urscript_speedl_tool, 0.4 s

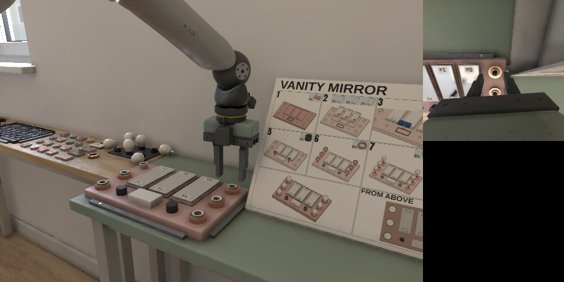R 40 274 637, 0 100 0, 89 0 -46, 45. Base. Camera 1061, 0 30 95, 100 1 0

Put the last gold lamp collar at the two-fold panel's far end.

speedl(in_tool([0.028, -0.217, -0.055, 0.00, 0.00, -0.03]), a=5)
rq_move(151)
set_base([0.000, 0.000, 0.000])
